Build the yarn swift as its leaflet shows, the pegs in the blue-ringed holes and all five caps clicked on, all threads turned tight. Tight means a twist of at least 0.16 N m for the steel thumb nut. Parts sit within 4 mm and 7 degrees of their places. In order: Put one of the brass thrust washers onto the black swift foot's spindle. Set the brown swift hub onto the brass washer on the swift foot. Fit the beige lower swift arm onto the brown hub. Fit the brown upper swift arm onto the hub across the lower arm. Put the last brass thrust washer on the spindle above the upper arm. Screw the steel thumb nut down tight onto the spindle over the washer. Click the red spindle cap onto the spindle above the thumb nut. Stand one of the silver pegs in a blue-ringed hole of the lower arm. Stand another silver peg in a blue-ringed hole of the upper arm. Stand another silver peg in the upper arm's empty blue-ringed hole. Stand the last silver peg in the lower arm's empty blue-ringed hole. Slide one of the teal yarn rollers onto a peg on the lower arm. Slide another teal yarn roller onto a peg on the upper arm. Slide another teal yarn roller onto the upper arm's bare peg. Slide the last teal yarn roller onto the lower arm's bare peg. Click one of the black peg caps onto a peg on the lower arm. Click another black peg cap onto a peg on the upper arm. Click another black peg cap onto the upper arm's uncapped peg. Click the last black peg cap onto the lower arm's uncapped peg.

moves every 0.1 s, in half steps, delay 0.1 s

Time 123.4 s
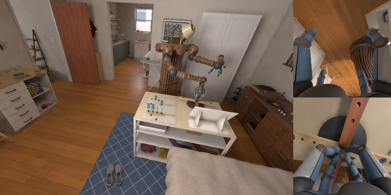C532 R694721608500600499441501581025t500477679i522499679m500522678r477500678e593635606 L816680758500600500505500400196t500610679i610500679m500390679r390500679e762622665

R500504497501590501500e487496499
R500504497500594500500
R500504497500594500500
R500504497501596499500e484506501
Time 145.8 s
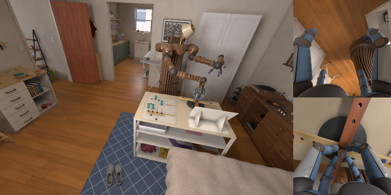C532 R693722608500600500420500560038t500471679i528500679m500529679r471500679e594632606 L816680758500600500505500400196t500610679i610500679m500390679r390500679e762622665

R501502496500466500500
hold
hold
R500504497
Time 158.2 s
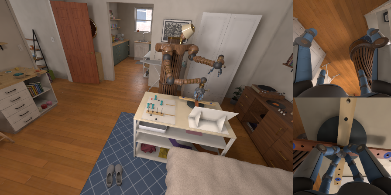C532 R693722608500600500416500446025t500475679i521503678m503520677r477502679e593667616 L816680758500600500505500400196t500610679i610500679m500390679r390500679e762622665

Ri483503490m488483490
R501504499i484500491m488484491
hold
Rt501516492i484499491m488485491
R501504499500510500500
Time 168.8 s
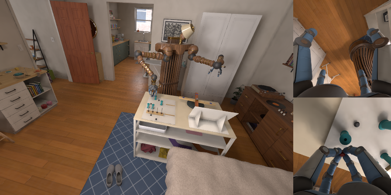C532 R539725630500600499450500413013t500484678i517501679m500517678r484500679e482598687 L815679758500600500505500400196t500610679i610500679m500390679r390500679e761622665

R578428485501494501500e516430499
R592444482501492499500e516448490
R601458482501492499500e519464476
R605468481501490499500e523474463
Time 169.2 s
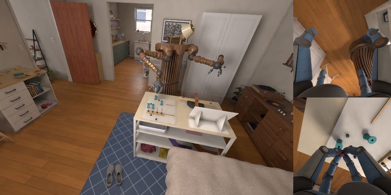C532 R558711627500600500454500411013t500484678i517501679m500517678r484500679e489590674 L815679758500600500505500400196t500610679i610500679m500390679r390500679e761622665

R608478481501490499500e529482452
R610484481500488500500
R609488482500488500500
R610492481501488499500e541492442
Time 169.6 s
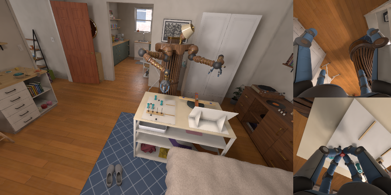C532 R582707624499600500462500407013t500484678i517501679m500517678r484500679e499592654 L815679758500600500505500400196t500610679i610500679m500390679r390500679e761622665

R610494481501488499500
R610494481499488499500
R610494481499488499500e557496444
R610494481500488500500i472498481m502472482r527501481e563490444
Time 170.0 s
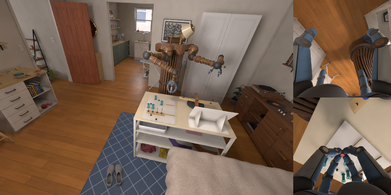C532 R606705620499600500471500404013t500484678i517501679m500517678r484500679e516595634 L816679758500600500505500400196t500610679i610500679m500390679r390500679e761622665

R610494481501488499500e567494448
R610494481500488497500e570494454
R610494481499488499500e574492455
R609494479499488499500e581492459
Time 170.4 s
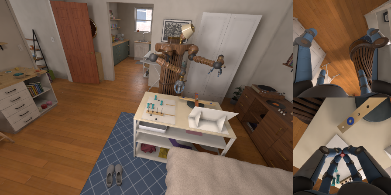C532 R630703617500600500480500402013t500484678i517500679m500517678r484500678e536597619 L816679758500600500505500400196t500610679i610500679m500390679r390500679e762622665

R609494479499488499500e578490465
R610494481500488500500e581492468
R610494481500490500500e582490472
R610496481500492497500e582492478
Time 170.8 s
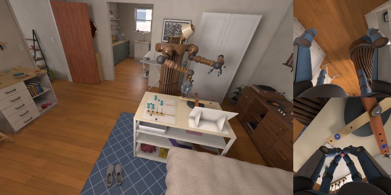C532 R654701613499600501488500401013t500484678i517500679m500517678r484500678e559600610 L816680758500600500505500400196t500610679i610500679m500390679r390500679e762622665

R609500479499492499500e581492482
R608502481499494499500e584494485
R601504482e578494491
R591508484e568494495
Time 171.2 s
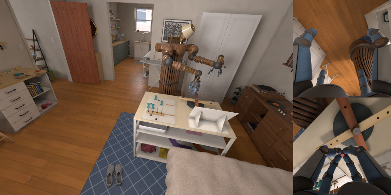C532 R677701610499600501492501400013t500484678i517500679m500517678r484500678e580604605 L816680758500600500505500400196t500610679i610500679m500390679r390500679e762622665

R575514485e555494499
R562516486
R541524490
R524526493
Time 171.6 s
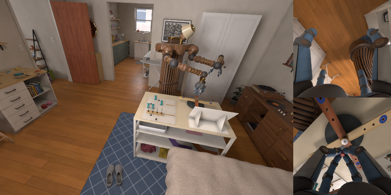C532 R691704608499600500492500400013t500484678i517500679m500517678r484500678e593608605 L816680758500600500505500400196t500610679i610500679m500390679r390500679e762622665

R510524493
R503520494
R500514497
R500508497
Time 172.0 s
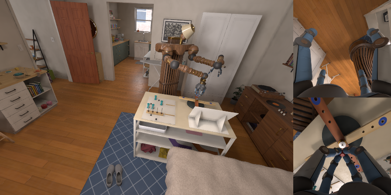C532 R692708607500600500492500400013t500484678i517500679m500517678r484500678e595611605 L816680758500600500505500400196t500610679i610500679m500390679r390500679e762622665

hold
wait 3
R500504494
hold
Ri471499480r526501482
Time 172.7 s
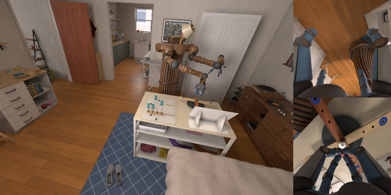C532 R692708607500600500492500400013t500484678i517500678m500517678r484500678e594611605 L816680758500600500505500400196t500610679i610500679m500390679r390500679e762622665

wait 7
R501504496
R503508497
R506512500
R506514500
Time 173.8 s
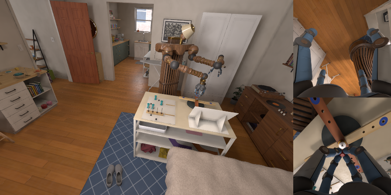C532 R692709608500600500492500400013t500484678i517500678m500517678r484500678e595612605 L816680758500600500505500400196t500610679i610500679m500390679r390500679e762622665

R506514500
R504514499
R504514499e492480500
R503514497e492478500
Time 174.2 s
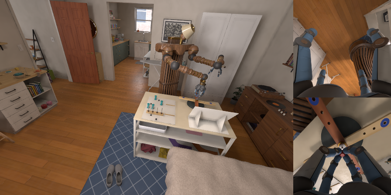C532 R693711608500600500492500400013t500484678i517500678m500517678r484500678e596613605 L816680758500600500505500400196t500610679i610500679m500390679r390500679e762622665

R503514497e492478500
R501516499
R501514496
R501512496
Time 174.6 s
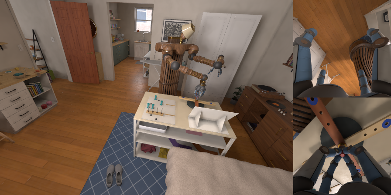C532 R693714608500600500492500400013t500484678i517500678m500517678r484500678e597614605 L816680758500600500505500400196t500610679i610500679m500390679r390500679e762621665

R501510496
R500510497
R500512497
R501512496
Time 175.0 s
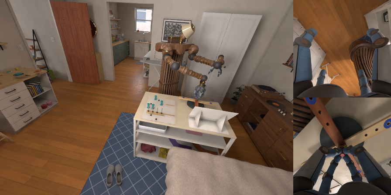C532 R693716608500600500492500400013t500484678i517500678m500517678r484500678e597615605 L816680758500600500505500400196t500610679i610500679m500390679r390500679e762621665

R501512496
R501510496
R500510497
R500510497
